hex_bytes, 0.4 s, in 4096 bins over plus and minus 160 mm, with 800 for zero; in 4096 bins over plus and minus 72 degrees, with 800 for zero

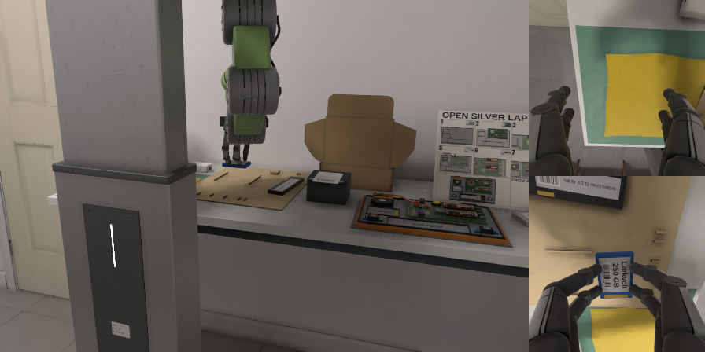R -86 313 1351, 0 100 0, -28 0 -96, 38, tips 18 -28 146, 18 26 147, -18 26 147, -18 -30 146. L -476 285 1496, 0 100 0, 96 0 -29, 126, tips 18 74 147, 18 -74 147, -18 -74 147, -18 74 147. Base. Camera 1220, 0 26 96, 100 -1 0

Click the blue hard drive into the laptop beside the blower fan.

D3E6896DA801805BADD0F800800800800800800800800800800800800800800800800800800000800800800800800800800800800800800800800800800
